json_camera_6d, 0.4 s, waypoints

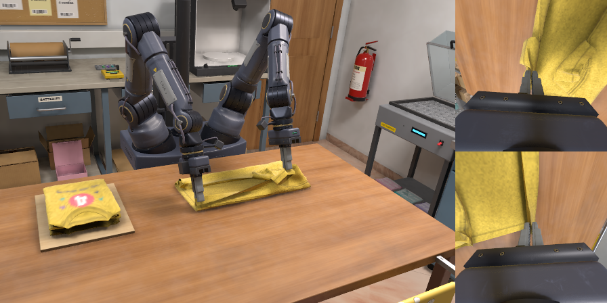R -83 135 1207, 14 99 5, 50 -2 -87, 4. L 195 47 1339, 13 99 8, -50 -1 87, 3. Base. Camera 672, 7 -91 -42
{"right": {"position": [-0.083, 0.135, 1.207], "rotation": [0.854, -0.152, 0.497, 0.500, -0.025, -0.866], "gripper": 0.004}, "left": {"position": [0.195, 0.047, 1.339], "rotation": [-0.856, 0.152, -0.494, -0.501, -0.005, 0.866], "gripper": 0.003}, "base": [0.000, 0.000, 0.000]}

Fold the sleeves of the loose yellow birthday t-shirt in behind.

{"right": {"position": [-0.089, 0.136, 1.217], "rotation": [0.855, -0.150, 0.497, 0.482, -0.127, -0.867], "gripper": 0.005}, "left": {"position": [0.181, 0.052, 1.366], "rotation": [-0.856, 0.147, -0.495, -0.486, 0.094, 0.869], "gripper": 0.000}, "base": [0.000, 0.000, 0.000]}
